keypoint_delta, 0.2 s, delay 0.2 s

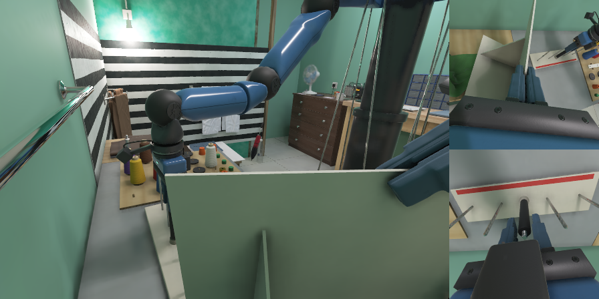R -121 309 460, 0 100 0, 51 0 -86, 29. L 152 90 168, -72 69 10, -4 -18 98, 7. Base. Camera 443, 1 36 93, 100 -2 0

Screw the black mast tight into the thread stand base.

R500499500514501475485501524 L500499500501501494500499507 B500500500
